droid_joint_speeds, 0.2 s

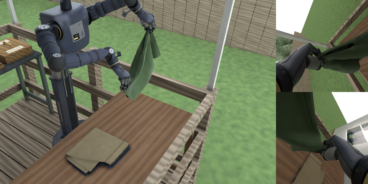R joints 87 39 -97 110 46 -80 70, 560 -149 345, 1 -21 -98, 100 7 0, 0, tips 19 53 119, 23 64 127, 4 48 123, -12 49 122, -27 51 109. L joints 116 34 -91 102 72 -96 52, 560 163 589, 2 34 -94, -100 7 0, 0, tips 17 -44 122, 21 -59 126, 4 -56 124, -13 -52 122, -28 -54 109. Torso joints 877. Base. Camera 1229 -1211 1224, -38 71 -59, 88 48 2

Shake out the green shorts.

[0.00, 0.00, 0.00, 0.00, 0.00, 0.00, 0.00, 1.00, 0.000, 0.000, 0.000, 0.000, 0.000, 0.000, 0.000, 0.000, 0.000, 0.000, 0.000, 0.000, 0.000, 0.000, 0.000, 0.00, 0.00, 0.00, 0.00, 0.00, 0.00, 0.00, 1.00, 0.000, 0.000, 0.000, 0.000, 0.000, 0.000, 0.000, 0.000, 0.000, 0.000, 0.000, 0.000, 0.000, 0.000, 0.000, 0.000, 0.000, 0.000, 0.00]
